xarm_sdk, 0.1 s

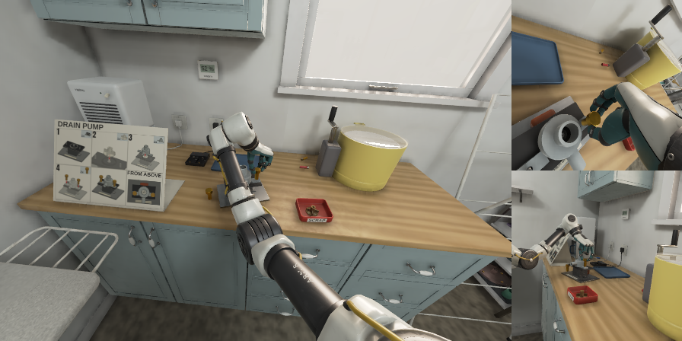R 606 -381 125, 0 0 -100, 20 -98 0, 22, tips 12 27 124, 24 64 125, 6 64 125, -10 40 60, -21 40 54. Base. Head -32 28. Camera 122 -51 504, 69 -46 -55, -53 -85 5
arm.set_servo_cartesian([605.8, -381.1, 125.4, 180.0, -0.3, 11.3])
arm.set_gripper_position(198)
arm.move_thumb(12.0, 26.8, 124.2)
arm.move_index(24.0, 64.5, 125.1)
arm.move_middle(5.7, 64.0, 124.8)
arm.move_ring(-9.9, 39.8, 60.5)
arm.move_little(-21.0, 39.9, 54.2)
base.move(0.0, 0.0, 0.0)
head.move(-31.9, 28.3)

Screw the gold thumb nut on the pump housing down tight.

arm.set_servo_cartesian([606.4, -382.1, 125.3, 180.1, -0.1, 37.4])
arm.set_gripper_position(262)
arm.move_thumb(13.1, 23.2, 124.3)
arm.move_index(24.0, 68.5, 125.1)
arm.move_middle(5.7, 66.7, 124.8)
arm.move_ring(-10.1, 39.9, 60.9)
arm.move_little(-20.4, 40.0, 54.2)
base.move(-0.1, 0.0, 0.0)
